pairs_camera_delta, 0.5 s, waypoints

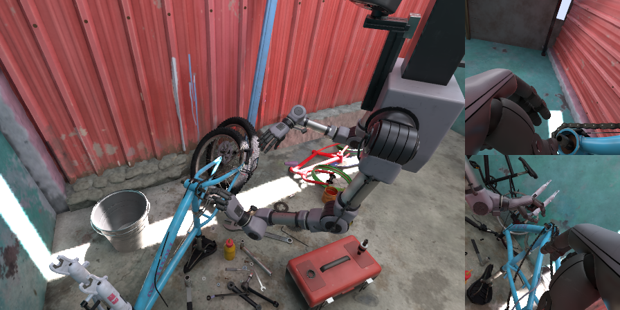R 188 -31 1274, -44 78 45, -60 13 -79, 96, tips 15 -12 123, 26 105 124, 5 106 125, -16 106 122, -40 102 103. L -74 163 1047, -89 -31 35, 5 68 73, 26, tips 15 -27 124, 22 -67 125, 5 -68 125, -11 -40 67, -27 -37 59. Base. Camera 1335, 1 -77 -64

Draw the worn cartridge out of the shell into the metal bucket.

R: position x=+0 y=+0 z=+0 thumb thumb_x=+0 thumb_y=+0 thumb_z=+0 index index_x=+0 index_y=+0 index_z=+0 ring ring_x=+0 ring_y=+0 ring_z=+0 | L: position x=-34 y=-12 z=+13 rotation rx=+27.4 ry=+9.1 rz=-11.1 grip=+1 thumb thumb_x=+0 thumb_y=+1 thumb_z=+0 index index_x=+0 index_y=-1 index_z=+0 middle middle_x=+0 middle_y=+0 middle_z=+0 ring ring_x=+0 ring_y=+0 ring_z=+0 little little_x=+0 little_y=-1 little_z=+1
